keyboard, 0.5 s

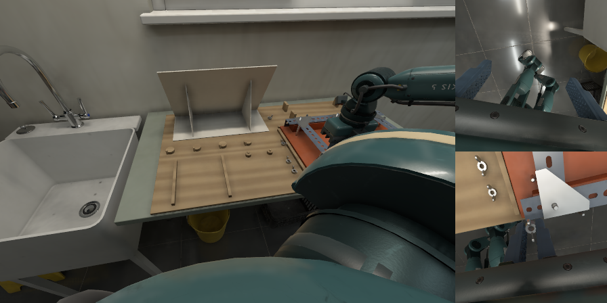R 307 359 368, 0 100 0, 99 0 17, 15. L -441 192 -119, 0 100 1, 22 -1 98, 110. Base. Head -39 43. Camera 481, 0 68 73, 100 0 0

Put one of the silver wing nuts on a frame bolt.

R> d35 f3 w7 x14
